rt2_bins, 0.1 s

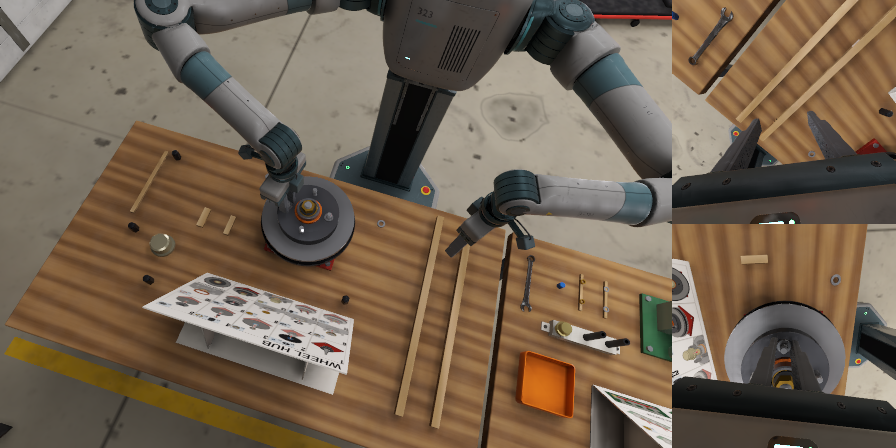R 529 -257 138, 0 0 -100, -98 18 0, 23. L 506 199 178, 0 0 -100, 80 -60 0, 80. Base. Camera 932 -59 1044, -39 -6 -92, -29 95 6

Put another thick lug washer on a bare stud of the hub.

0 128 128 128 128 128 128 190 128 128 128 128 128 128 96 128 128 128
